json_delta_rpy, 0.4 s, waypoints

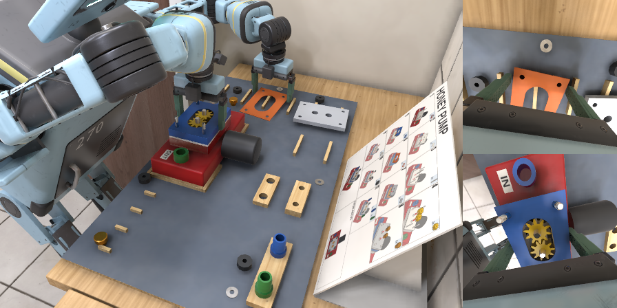R 311 124 104, 0 0 -100, 100 2 0, 104. L 400 454 32, 1 10 -99, 99 -14 0, 110. Base. Camera 685 -585 626, -30 73 -62, 92 39 1

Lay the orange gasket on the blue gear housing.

{"right": {"position": {"x": 0.2, "y": 0.0, "z": -0.1}, "grip": 1.00}, "left": {"position": {"x": -0.1, "y": -0.1, "z": 0.0}, "rotation": {"roll": 0.2, "pitch": -0.5, "yaw": 0.0}, "grip": 0.90}, "base": {"forward": -0.1, "left": -0.1, "turn_left": 0.0}}
